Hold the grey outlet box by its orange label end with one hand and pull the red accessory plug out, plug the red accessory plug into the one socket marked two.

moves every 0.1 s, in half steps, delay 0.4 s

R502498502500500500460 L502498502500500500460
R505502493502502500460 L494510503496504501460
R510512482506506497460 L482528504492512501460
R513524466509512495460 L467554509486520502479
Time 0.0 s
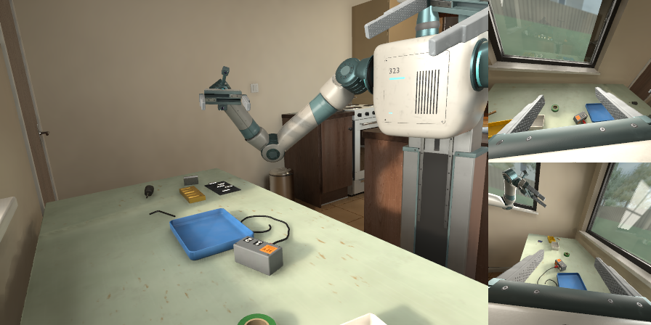C513 R484511496512518403402489486128e526563585 L559484380409539483470468590128e675507349

R519538451513516494460 L453576511480528503500
R523546444517520492482 L445590514476534501500
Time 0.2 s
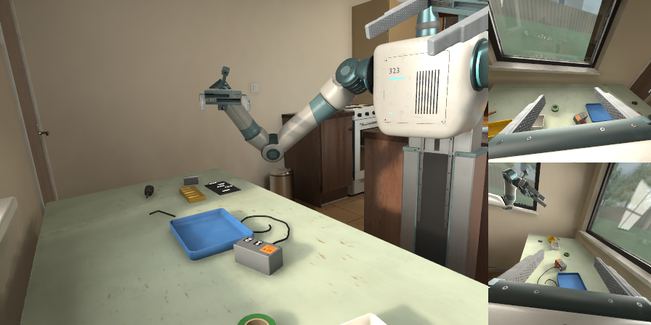C513 R485511495512519403401490486087e526563586 L559485380409539484471469591088e674508349

R524552442519522491500 L443598514474536502500
R525554444519522491500e509514491 L443598514474536502500
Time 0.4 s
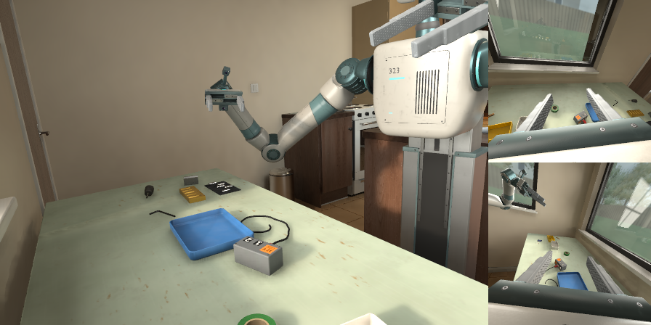C513 R485513493510521403401491488058e526563586 L556488381408538487475472593072e675511349

R525558446519522491500e506514485 L445598514474534502500
R525560448521522491500e503512479 L449596511476530501500
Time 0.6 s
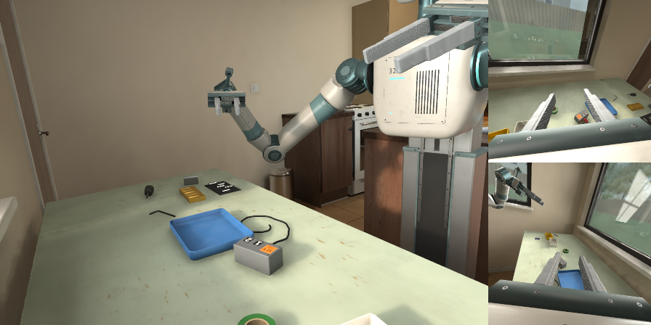C513 R487517488505526403400494494040e527564586 L552496382407537493484478596072e676516350

R525562448521524491500e499510476 L453596509476528501500
R527560450521524491500e498512468 L456594506478526503500
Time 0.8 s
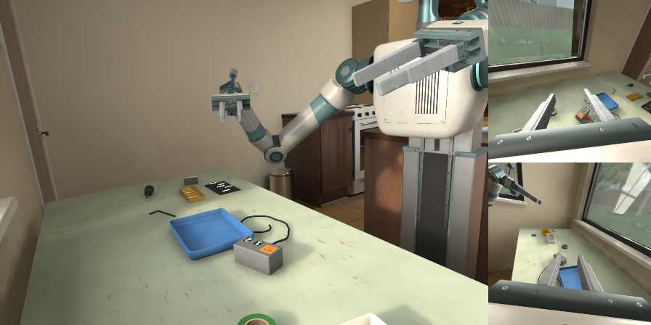C513 R489521483499531405400497500040e528565586 L546505383407537500495486599072e677520351

R529560449519522491500 L460592506480524503500
R530556451515520492500 L464582505484522504500e487516506
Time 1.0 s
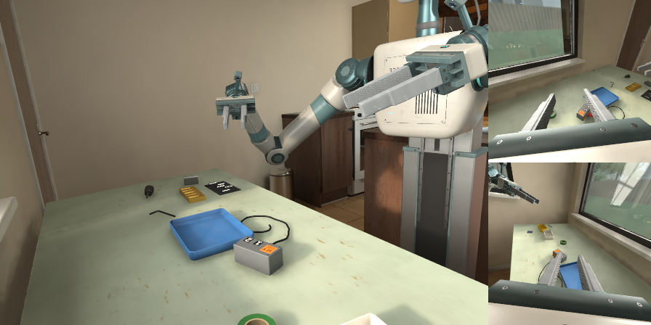C513 R491528477492539408400500508040e529567584 L540515384407537508507495600072e676524352

R528550454511518492500 L467572509488518504500e489476493
R526546458509516493500 L469562508490516503500e489434481
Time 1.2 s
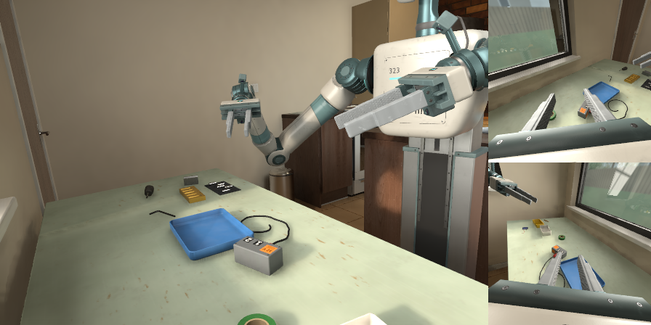C513 R493532474488543411401502514040e529568582 L537522384408537512513500599072e675527353

R526544458507514493500 L471558510492514503500e481406476
R526544458505514493500 L473556508494514503500e469396478
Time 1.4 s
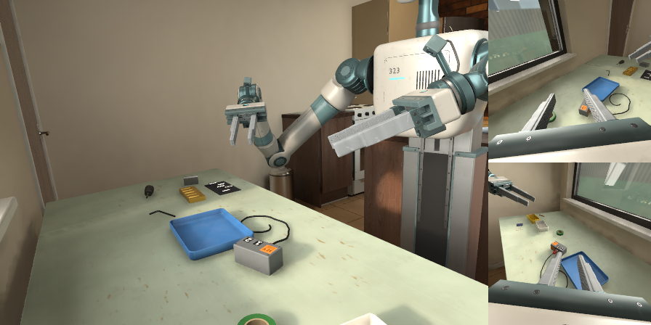C513 R495538469484548414402503520040e529569578 L534529385408537516519505598072e675529353

R528542454503514494500 L475554508498514502500e459390481
R530540453501516494500 L475552510500514502500e446384487
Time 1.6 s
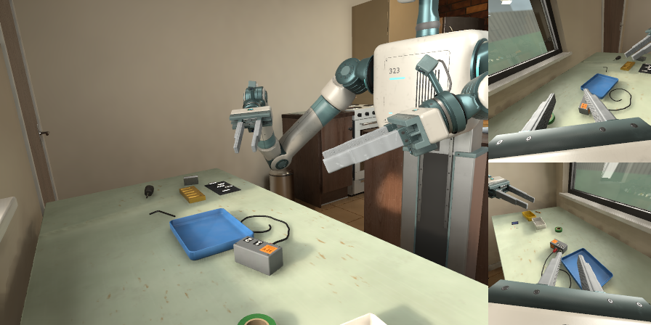C513 R497542465481551416403505525040e530571575 L531535386409536520524508597072e674525352

R530538453501514496500 L475550512500514500500e429380496
R530536451499514496500e519520465 L478548513502514498500e412374506
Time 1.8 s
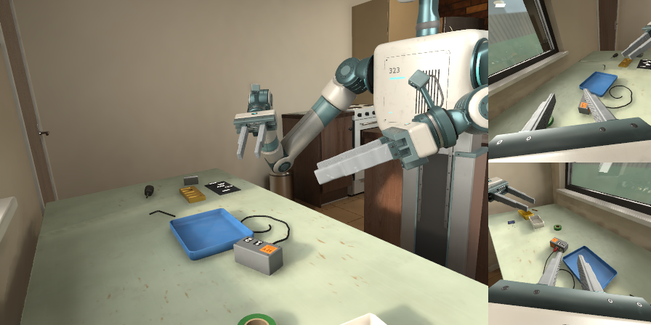C513 R499546462478553418405506529040e531574571 L528540386409536523528510595072e672517350

R530536451499514496500e537534444 L479546511501514496500e401380516
R529538449502516498500 L479546511501514492500e396394525
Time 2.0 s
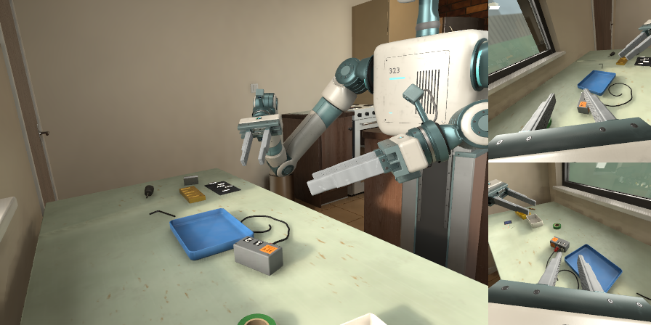C513 R502550457476554419406508534040e533577566 L525545387410535527533511594072e668507349

R532540443504516497500 L480548513500516488500e390408534
R533544435506518497500 L478550515498518482500e386426540
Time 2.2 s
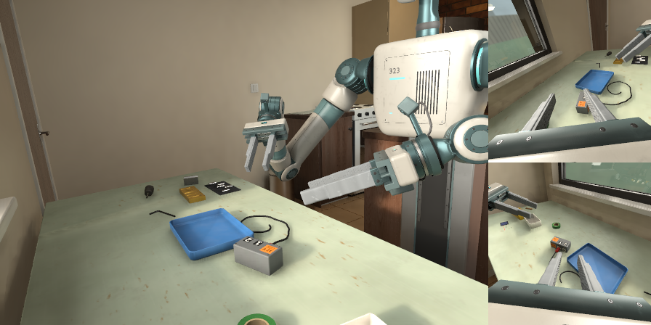C513 R504553453473554420408509538040e536579562 L523549388411534531536510593072e661498349

R535546431510520499500 L478552517495522477500e384432549
R533546431514520498500e514504415 L480552519492522473500
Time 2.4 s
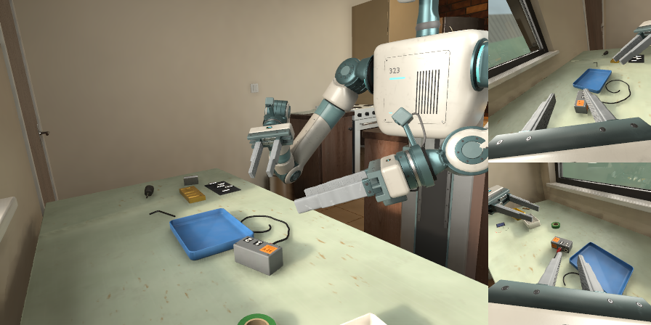C513 R507556449470554422410510542040e539583557 L521553389413535535540509591072e653488350

R529542433518520498500e440456450 L484546518490520469500e391446558
R522542442520518495500e383412474 L486542516488518469500e410464551
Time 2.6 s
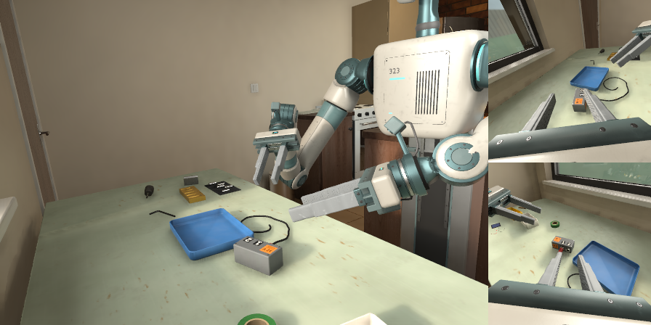C513 R509560443466556424412510546040e543585550 L519558390417538540545507589072e644482353

R511544452522518495500e377398473 L488538516484518470500e425480545
R502546457522516495500e411416456 L490536516484518470500e433492540
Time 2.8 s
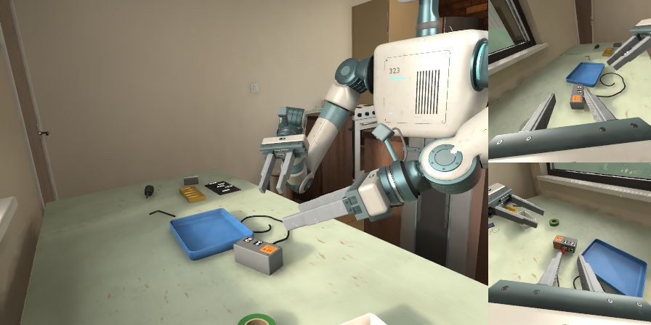C513 R512564437462559428415509552040e546587542 L517562391423545545552505585072e635476358

R497542464520514495500e446440449 L493530511484514474500e442494536
R494534473518510496500e470458456 L495522509487512478500e452498531
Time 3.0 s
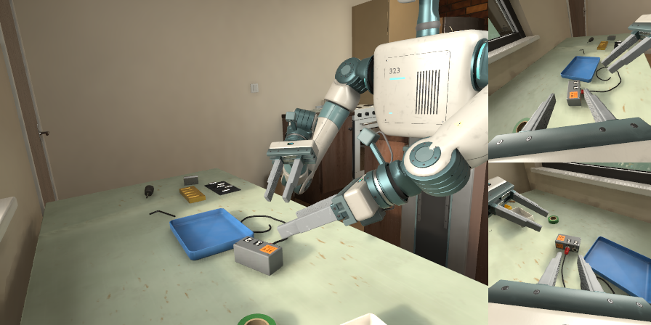C513 R514568431459563434418506557040e538581539 L516566392430553547557503582072e627472362

R494520485512508496500e482472470 L497514506490508485500e467500523
Le480504513
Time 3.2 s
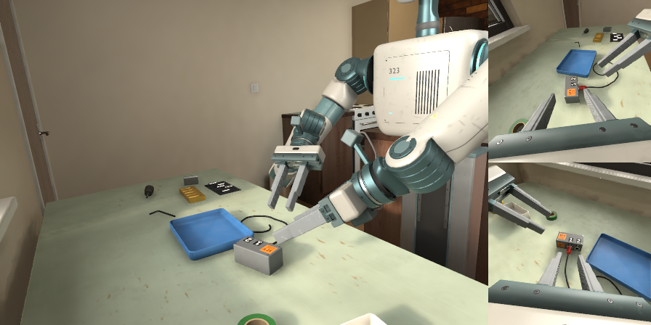C513 R515573426456569442422503563040e529573536 L514570394439563548563501578072e621471365

R500502500
hold
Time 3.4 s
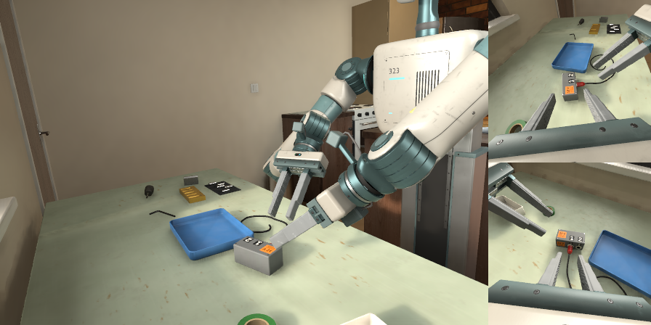C513 R514576424455572447424500565040e526569532 L514572394445568548566500575072e617471368

hold
hold
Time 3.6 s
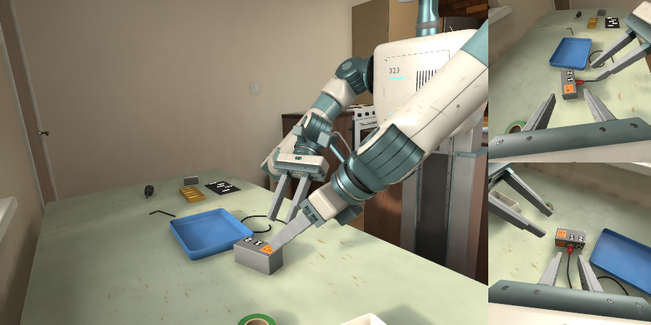C513 R513577423454573449425500567040e525568530 L514573395447570548567500575072e615470369

hold
hold
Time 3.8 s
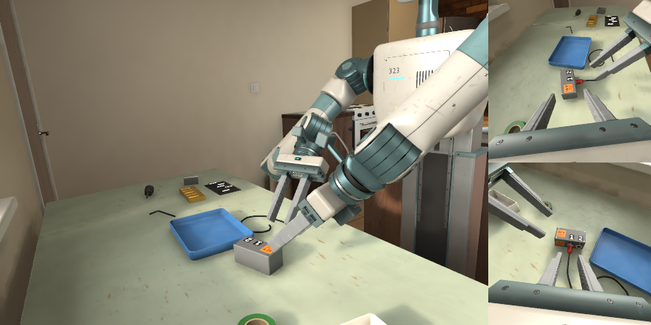C513 R514577423455573449425500566040e525567530 L514573395447570547567500575072e615470369

L503496504
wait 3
R500498502500500500488 L501502504
R495504497e494494501 L484522514e482532504
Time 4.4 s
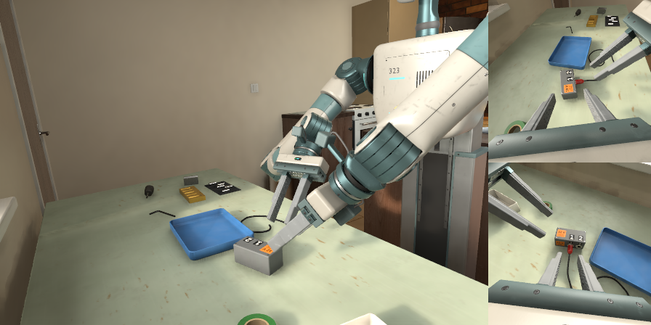C513 R514577423455573449425500566040e525567530 L514573395447570547567500575072e615470369

R489512491e488488502 L467544527e471560506
R484520486e484484504 L456556534e465578509
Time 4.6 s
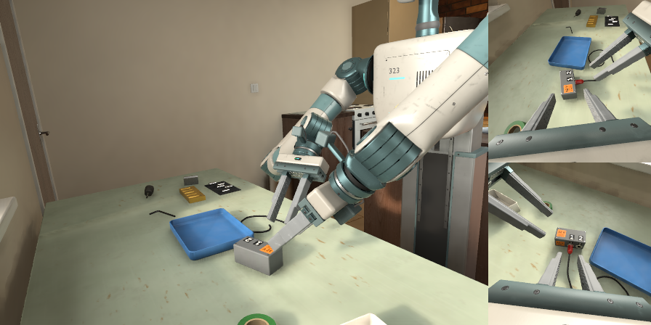C513 R514577423455573449425500566040e525567530 L514572395447570547567500575072e615470369

R482522486e484484504 L456556534500498500500e469578508
R484522486500498500500 L466544529e475564510
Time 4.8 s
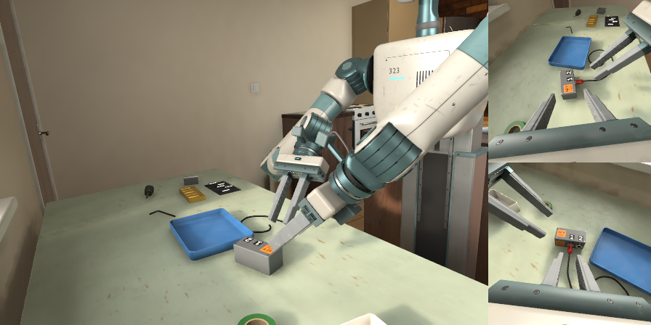C513 R513577423455573449425500566028e524567530 L512574396447570547567500575072e615471369

R488520486 L477530523e481548509
R492512489 L488516516e487532506
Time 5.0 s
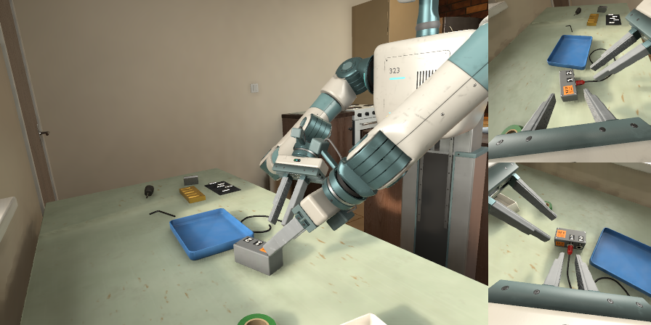C513 R512580421455573449425500566028e523566530 L508580399447570548567499574072e612477370

Le492520503
hold
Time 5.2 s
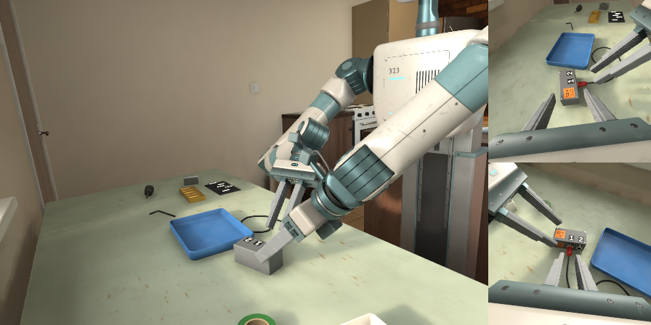C513 R510581420455573449425500566028e522565530 L506583401447571547566499575072e610483371

R502500502
hold
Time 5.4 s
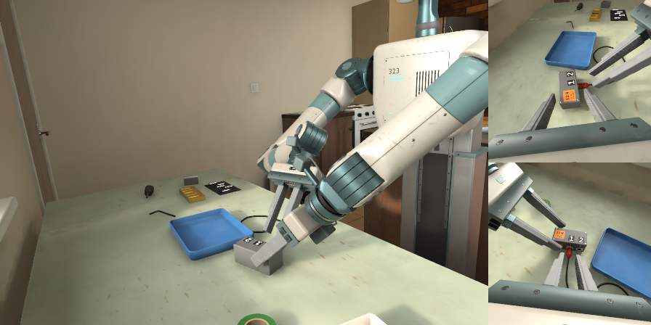C513 R509583419455573449425500566028e522565530 L504585403447570547566499575072e609486371

hold
R497506496 L502496500500500500460
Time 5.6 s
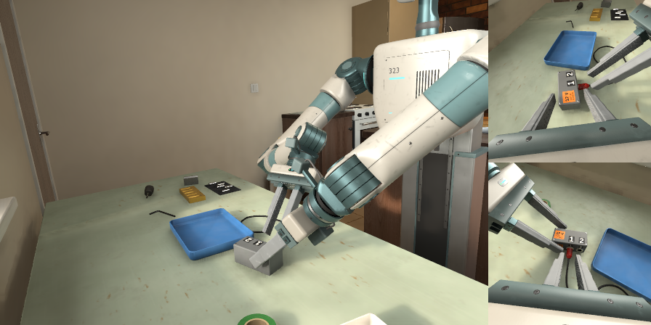C513 R509583419455573449425500566028e522565530 L504586403447570547566500575072e608486371

R493514491 L502498500500500500460
R488522486 L502498500498500500460
R485526482 L502498502500500500490
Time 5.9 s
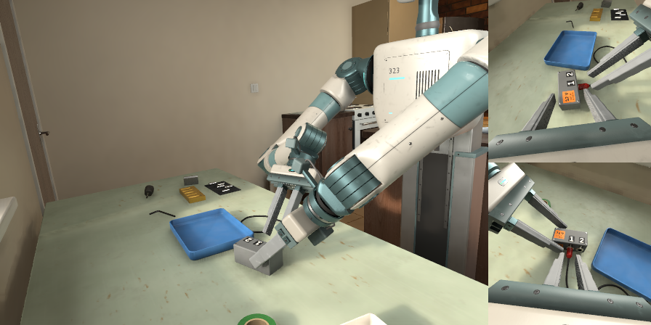C513 R509583419455573449425500566028e522565530 L504586403447570547566500575072e609486371

R485526482 L502498502500500500490
R488522486 L502498502500500500490
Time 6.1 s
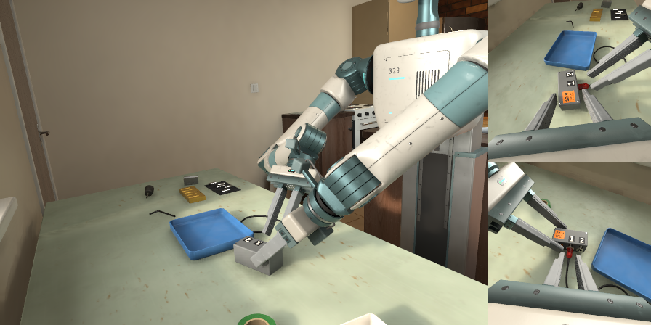C513 R509584418455573449425500566028e522565530 L504585403447570547566500575049e609486371

R493512491
R497504496
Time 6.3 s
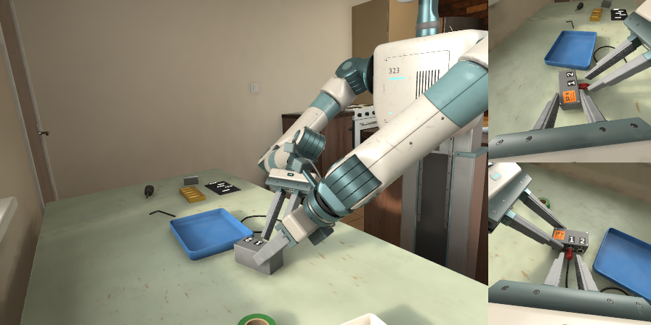C513 R507587417455573449425500566028e523565530 L504585403447570547566500575049e609486371

hold
hold
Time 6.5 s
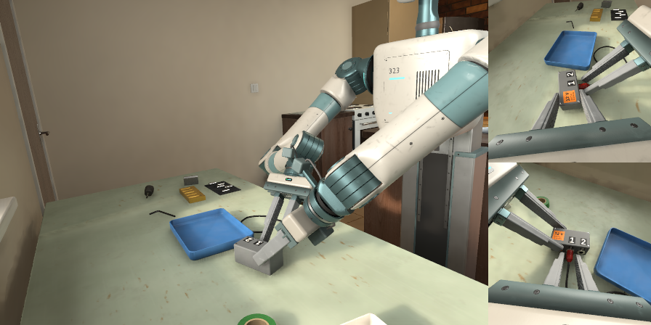C513 R506589415455573449425500566028e523566529 L504585403447570547566500575049e609486371

hold
hold
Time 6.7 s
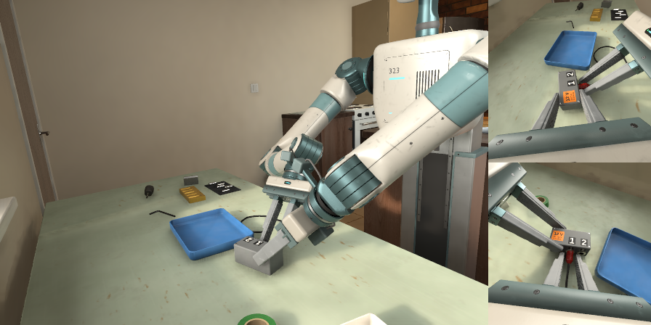C513 R505590414455573449425500566028e524566529 L504585403447570547566500575049e609486371

R502498502500498500472
hold
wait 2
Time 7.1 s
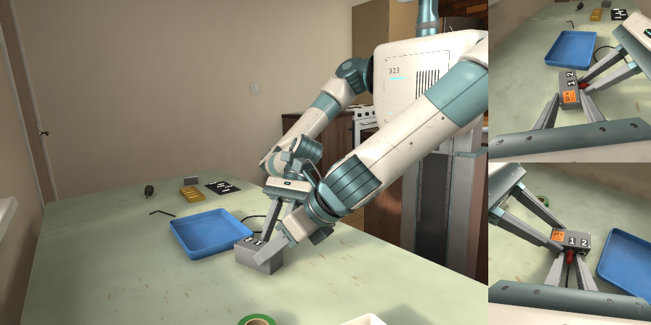C513 R505590414455573449425500566028e524566529 L504585403447570547566500575049e609486371

hold
hold
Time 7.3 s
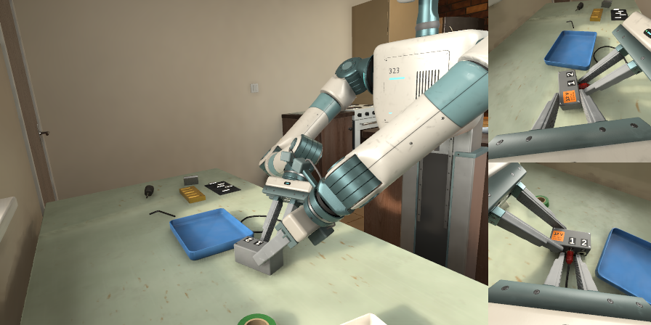C513 R506590414456573448424500565016e523566529 L504585403447570547566500575049e609486371

R502498502 L498498498498498500500
R505498503502500500500 L495498495496496501500
R505498505 L493498491496494503500e502512498
R507498507502500498500 L490498489494492503500e503514495
R509500509502500498500 L490498485495492505500e505512495
R514500512 L490498485495490505500
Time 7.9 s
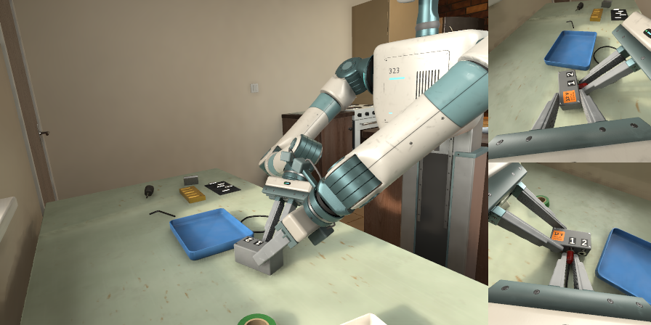C513 R505590414456573449424500565016e523566529 L504585403447570547566500575049e609486371

R519500518
R521498523 L492498487495492505500
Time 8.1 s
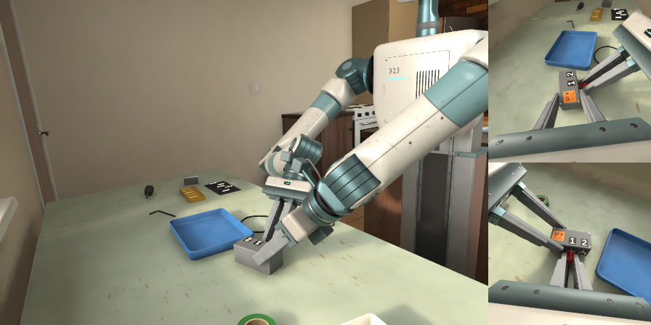C513 R505590414456574449424500565016e523566529 L504585403447571547566500575049e609487371

R524498525 L495498491496496503500
R526498527500500500500 L497498494498498502500
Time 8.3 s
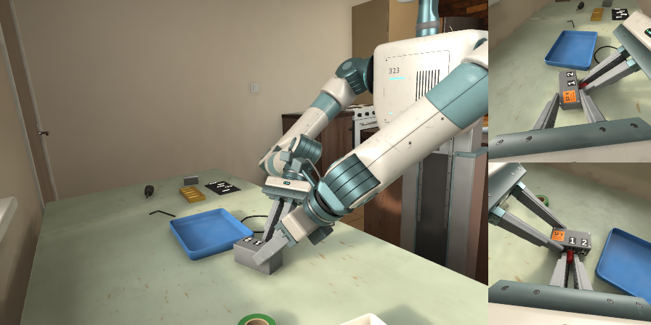C513 R505590415456574449424500566016e523566529 L504585403446571546565500576050e609487370

R521498521 L507498507502504498500
R514498516498500502500e494498515 L510498513502506498500
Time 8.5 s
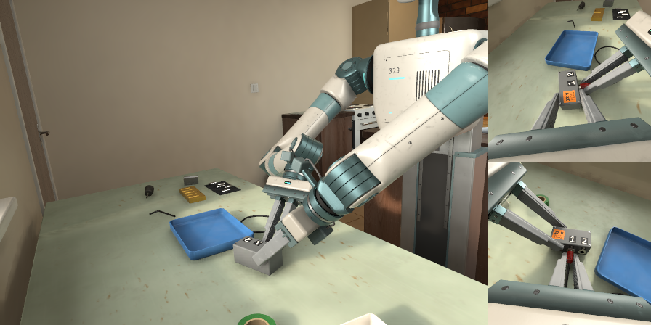C513 R506590416456574449424500565016e524566530 L504585403446571546565500576049e609487370

R510498511 L507498509
hold
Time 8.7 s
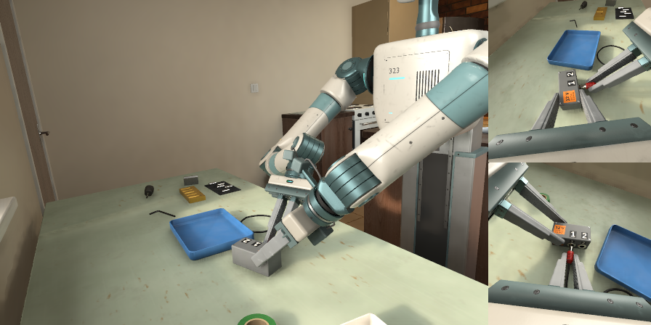C513 R509590418456574449424500565016e524567532 L503585401445571544564502577049e610487370

L505498503
hold
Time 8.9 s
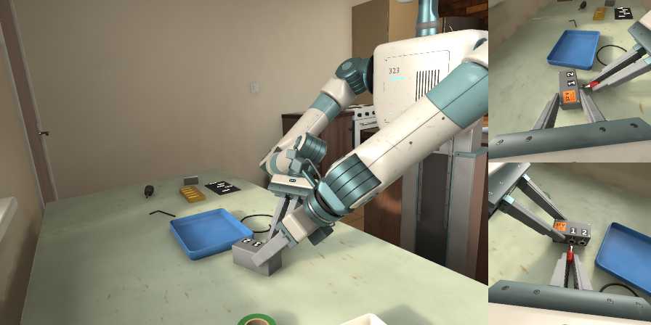C513 R510590420456574449424500565016e524567533 L503585402446571546565500576049e610487370

hold
hold
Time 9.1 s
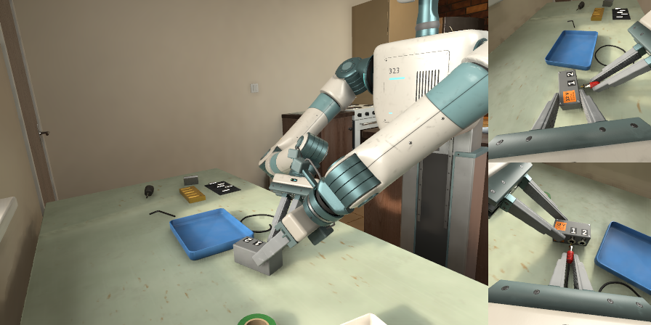C513 R510590420455573449424500565016e523567534 L504585402446571546565500576049e610487370

R493496509
R484496516
R477496523
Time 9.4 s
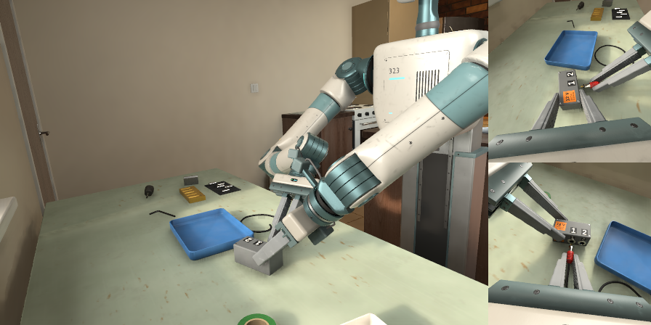C513 R510590420455573449424500565016e523567534 L504585403446571546566500576049e610487370

R473498524
R476498515
